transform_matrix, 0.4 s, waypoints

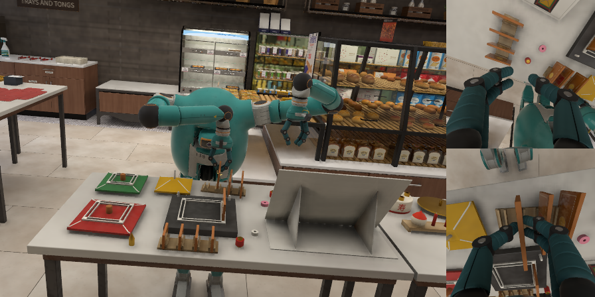R 312 35 100, 0 0 -100, 15 99 0, 3, tips 0 -10 145, 12 10 147, -12 11 146. L 402 311 263, 1 -1 -100, 26 -97 1, 24, tips 0 21 145, 12 -20 147, -12 -20 147. Base. Camera 1758 -86 678, -94 8 -32, 6 99 8
right matrix: -0.989 0.146 0.003 0.312 0.146 0.989 -0.001 0.035 -0.003 -0.001 -1.000 0.100; gripper: 0.003; thumb: 0.000 -0.010 0.145; index: 0.012 0.010 0.147; middle: -0.012 0.011 0.146
left matrix: 0.966 0.260 0.007 0.402 0.260 -0.966 -0.005 0.311 0.006 0.007 -1.000 0.263; gripper: 0.024; thumb: 0.000 0.021 0.145; index: 0.012 -0.020 0.147; middle: -0.012 -0.020 0.147
base: 0.000 0.000 0.000

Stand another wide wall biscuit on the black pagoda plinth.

right matrix: -0.991 0.131 -0.020 0.435 0.130 0.991 0.023 -0.046 0.023 0.020 -1.000 0.116; gripper: 0.000; thumb: 0.000 0.002 0.140; index: 0.012 -0.002 0.142; middle: -0.012 0.002 0.142
left matrix: 0.966 0.260 0.008 0.402 0.260 -0.966 -0.005 0.311 0.006 0.007 -1.000 0.263; gripper: 0.025
